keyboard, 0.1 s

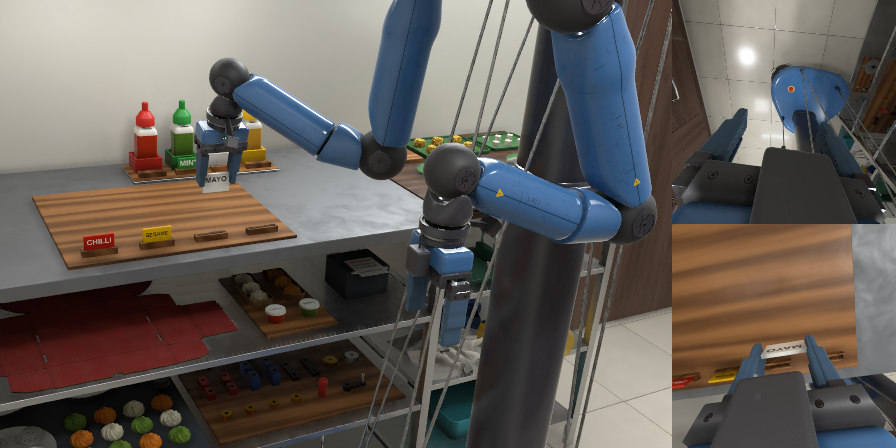R -204 558 1582, -13 97 22, 88 1 47, 55. L 178 559 1040, 0 100 0, -38 0 93, 94. Base. Camera 673, 3 38 93, 100 -7 0

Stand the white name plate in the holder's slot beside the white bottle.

R> a1 r6 w27 x4
